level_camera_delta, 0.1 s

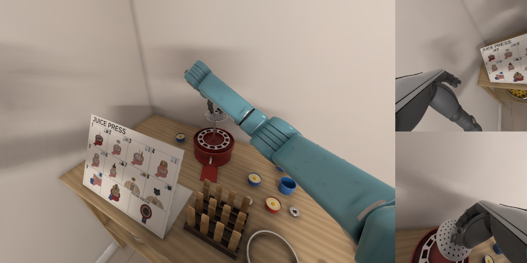R 77 331 584, -9 95 30, 94 -2 35, 19, tips 15 30 125, 21 63 125, 5 65 124. L -493 161 137, 0 100 0, 34 0 -94, 96, tips 15 12 123, 21 -106 124, 4 -106 125. Base. Head -20 37. Camera 1428, 0 60 80, 100 0 0

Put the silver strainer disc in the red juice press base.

R500506500500500500485t500513497i500494498m500494498 L500500500 B500500500 E500500
